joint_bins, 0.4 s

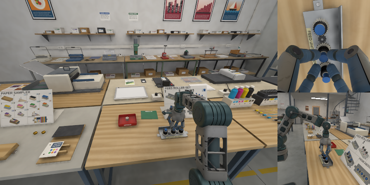R joints 70 -52 23 94 0 63 43, 505 -278 83, 0 0 -100, 49 -87 0, 26, tips 0 -23 157, 23 0 158, 0 22 157, -22 0 157. Torso joints 563. Base. Camera 27 138 702, 84 -24 -49, -27 -96 0

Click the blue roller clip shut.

128 128 130 130 128 123 128 44 128 128 128 128 128 128 128 128 128 128 128 128 128 128 128 128
